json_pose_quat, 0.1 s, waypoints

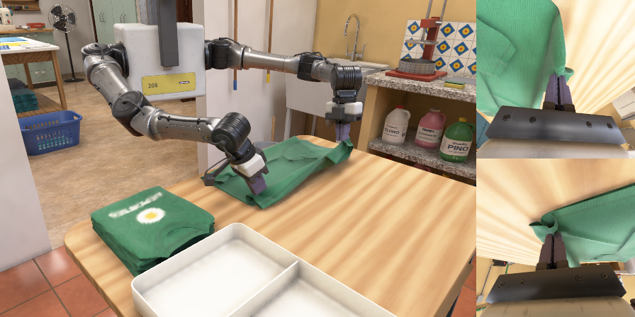R 703 23 44, 7 42 -90, -100 -3 -8, 2. L 644 358 107, 18 -6 -98, 93 35 15, 2. Base. Camera 1364 -397 482, -80 44 -42, 47 88 1
{"right": {"position": [0.703, 0.023, 0.044], "rotation": [0.179, -0.705, 0.675, 0.125], "gripper": 0.002}, "left": {"position": [0.644, 0.358, 0.107], "rotation": [0.090, 0.571, 0.816, 0.027], "gripper": 0.002}, "base": [0.000, 0.000, 0.000]}

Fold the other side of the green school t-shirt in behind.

{"right": {"position": [0.704, -0.004, 0.044], "rotation": [0.178, -0.713, 0.666, 0.127], "gripper": 0.000}, "left": {"position": [0.658, 0.334, 0.106], "rotation": [0.092, 0.559, 0.824, 0.026], "gripper": 0.000}, "base": [0.000, 0.000, 0.034]}
